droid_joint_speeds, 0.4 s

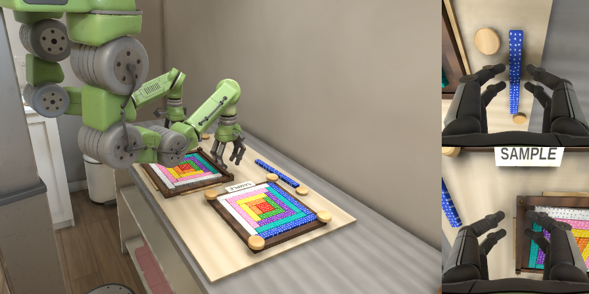R joints -12 -6 61 58 122 142 -34, 524 -112 67, 6 -3 -100, -98 18 -6, 34, tips 19 -25 146, 18 25 146, -18 25 146, -18 -25 147. L joints 2 -10 71 44 131 133 27, 521 210 43, 0 0 -100, 21 98 0, 33, tips 18 25 146, 18 -25 146, -18 -25 147, -18 25 146. Torso joints 681. Base. Camera -198 -819 594, 63 65 -42, 74 -68 5

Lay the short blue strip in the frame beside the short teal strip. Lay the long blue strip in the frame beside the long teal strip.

[0.41, 1.14, -0.74, -0.72, 0.39, -0.44, -0.11, 0.73, 0.000, 0.000, 0.000, 0.000, 0.000, 0.000, 0.000, 0.000, 0.000, 0.000, 0.000, 0.000, 0.00, -0.01, 0.01, 0.00, 0.00, 0.00, 0.00, 0.74, 0.000, 0.000, 0.000, 0.000, 0.000, 0.000, 0.000, 0.000, 0.000, 0.000, 0.000, 0.000, 0.000, 0.000, 0.000, 0.000]
